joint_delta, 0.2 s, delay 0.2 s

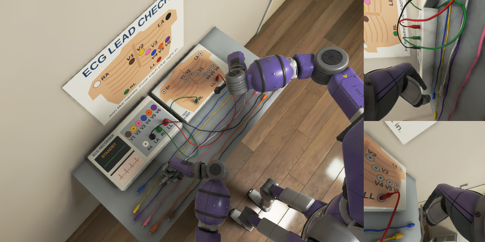R joints 100 37 -93 88 32 -105 79, 568 -298 116, -18 -48 -86, 80 -58 16, 1, tips 13 35 125, 16 57 126, 7 45 63, -10 43 56. L joints 54 33 -60 110 -24 -101 26, 500 237 58, 14 81 -57, -99 12 -8, 6, tips 15 -32 124, 15 -62 126, 7 -44 74, -10 -40 66. Torso joints 452. Base. Camera 401 243 1054, 20 -21 -96, -75 -66 -1

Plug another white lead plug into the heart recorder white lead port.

R512439588453514513579499t502513496i502487495m500500500r500500500 L500500500500501501500501t500500500i500500500m500500499r500500500 B500500500
